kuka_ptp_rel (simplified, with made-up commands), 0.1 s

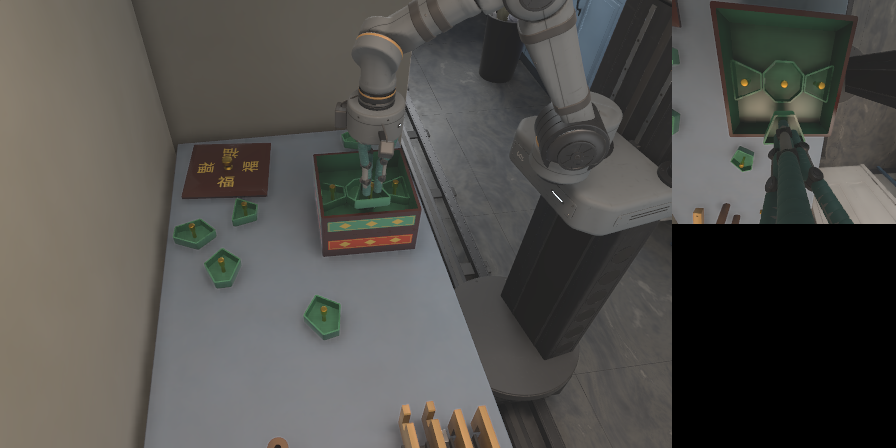R joints -39 64 20 107 -16 62 15, 490 -43 169, 0 0 -100, -83 -55 0, 12. Torso joints 743. Base. Camera 792 654 856, -22 -65 -73, -95 31 0

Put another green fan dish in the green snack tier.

PTP_REL {A1 -0.45, A2 0.09, A3 0.57, A4 0.00, A5 -0.45, A6 -0.70, A7 1.95}
GRIP(9.3)
